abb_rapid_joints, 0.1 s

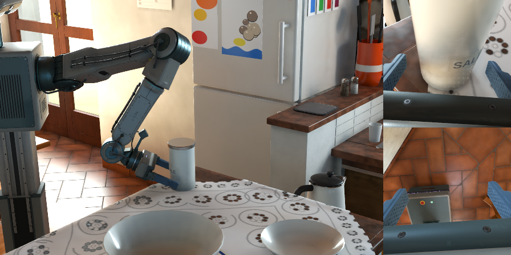R joints 48 0 68 0 -116 0, 724 -238 1085, 0 0 -100, 0 -100 0, 110. L joints -56 124 132 40 -98 -9, 345 581 1133, 9 90 -43, 99 -10 0, 110. Torso joints 915. Camera 2018 514 1851, -95 7 -32, 8 100 -2
T_ROB_R: MoveAbsJ [48.1,0.0,67.6,0.0,-115.5,0.0], vmax, fine, tool0;
T_ROB_R: g_MoveTo 110.0;
T_ROB_L: MoveAbsJ [-55.7,124.1,132.4,40.2,-98.0,-9.0], vmax, fine, tool0;
T_ROB_L: g_MoveTo 109.9;
Set_torso [915.2];

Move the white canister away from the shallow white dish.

T_ROB_R: MoveAbsJ [48.0,0.0,68.0,-0.1,-115.7,0.0], vmax, fine, tool0;
T_ROB_L: MoveAbsJ [-55.3,138.2,137.2,53.3,-86.9,1.6], vmax, fine, tool0;
